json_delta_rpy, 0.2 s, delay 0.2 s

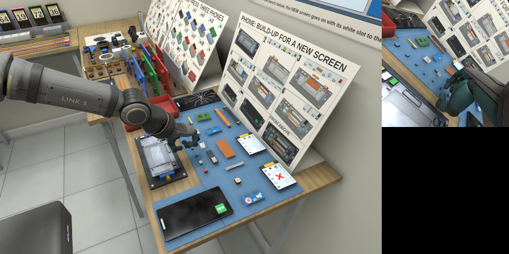R 502 201 36, -1 -1 -100, 100 -4 -1, 5, tips 15 27 90, 15 52 92, 6 36 62. Base. Camera 366 -216 508, 26 70 -66, 92 -39 -5

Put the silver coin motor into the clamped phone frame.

{"arm": {"position": {"x": 3.4, "y": -7.0, "z": -4.0}, "grip": 0.05}}
